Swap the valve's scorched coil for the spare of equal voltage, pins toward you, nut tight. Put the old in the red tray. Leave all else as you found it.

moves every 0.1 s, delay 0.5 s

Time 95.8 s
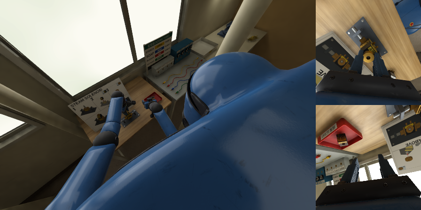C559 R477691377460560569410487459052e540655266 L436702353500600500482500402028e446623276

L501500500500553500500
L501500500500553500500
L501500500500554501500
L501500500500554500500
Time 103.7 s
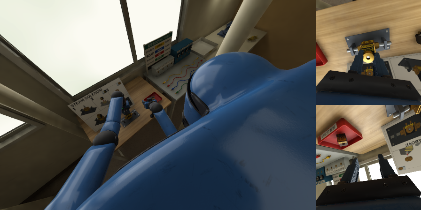C559 R477691377460560569410487459052e540655267 L436703353500600500404500473029e446623277

L501500501500554500500
L501500501500554500500
L501500500500554500500
L501500500500554500500
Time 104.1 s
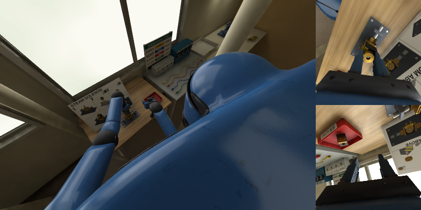C559 R477691377460560569410487459052e540655266 L436703353500600500414500551029e446622277

L501500500500553500500
L501500500500553500500
L501500500500554500500
L501500500500554500500
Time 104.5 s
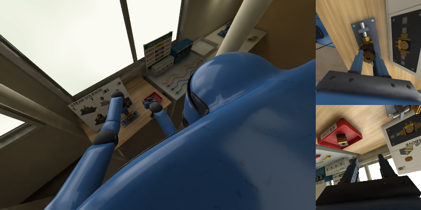C559 R477691377460560569410487459052e540655266 L436703353500600500478500598029e446622277

L501500500500550500500
L501500500500531500500
L501500499500511500500
hold
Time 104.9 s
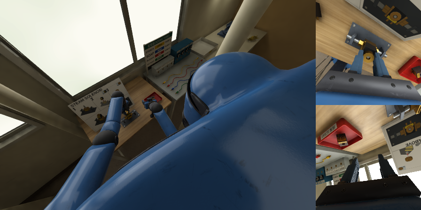C559 R477691377460560569410487459052e540655266 L436703353500600500556500583029e446622277

hold
L501500499500500500514
L501500499500500500508
hold
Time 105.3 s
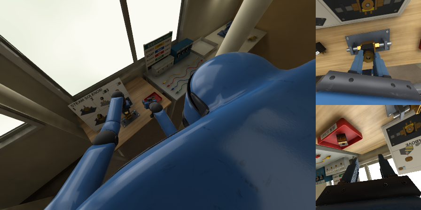C559 R477691377460560569410487459052e540655266 L436703353500600500592500539029e446622277

hold
hold
hold
L499500500500496500500
